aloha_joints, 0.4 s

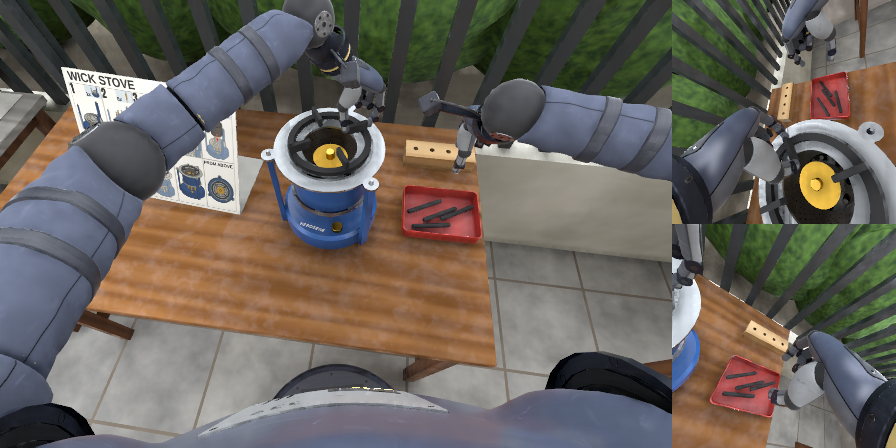R joints 71 61 -85 117 40 -78 83, 530 -280 253, 0 0 -100, 94 -35 0, 32, tips 15 14 124, 15 79 126, 6 43 74, -10 40 66, -21 39 59. L joints 71 2 -66 60 72 -71 -19, 604 -91 280, -5 10 -99, -35 93 11, 23, tips 18 -20 125, 19 -71 125, 7 -45 63, -10 -43 56, -22 -42 51. Torso joints 782. Base. Head -5 60. Camera 117 -6 736, 50 -4 -87, -9 -100 0
[1.243, 0.043, -1.151, 1.054, 1.254, -1.232, -0.324, 0.24, 0.018, -0.020, 0.125, 0.019, -0.071, 0.125, 0.007, -0.045, 0.063, -0.010, -0.043, 0.056, -0.022, -0.042, 0.051, 1.245, 1.057, -1.486, 2.039, 0.692, -1.356, 1.452, 0.33, 0.015, 0.014, 0.124, 0.015, 0.079, 0.126, 0.006, 0.043, 0.074, -0.010, 0.040, 0.066, -0.021, 0.039, 0.059, 0.782, 0.000, 0.000, 0.000, -0.087, 1.047]

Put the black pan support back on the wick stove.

[1.235, 0.039, -1.156, 1.045, 1.248, -1.227, -0.329, 0.08, 0.023, -0.053, 0.114, 0.020, -0.041, 0.114, 0.007, -0.045, 0.063, -0.011, -0.042, 0.056, -0.022, -0.042, 0.051, 1.245, 1.058, -1.486, 2.041, 0.692, -1.357, 1.453, 0.33, 0.015, 0.014, 0.124, 0.015, 0.078, 0.125, 0.006, 0.043, 0.074, -0.010, 0.040, 0.065, -0.021, 0.039, 0.059, 0.782, 0.000, 0.000, 0.000, -0.085, 1.045]
